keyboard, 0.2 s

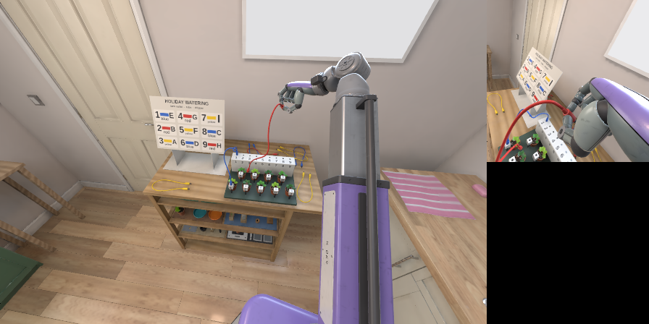R 143 272 579, -41 91 3, -43 -22 87, 0, tips 18 37 103, 19 59 104, 7 32 69, -8 29 63, -17 31 56. Base. Head 18 43. Camera 1686, 0 68 74, 100 0 0

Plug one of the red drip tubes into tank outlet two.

> a8 f38 s21 k5 e3 j3
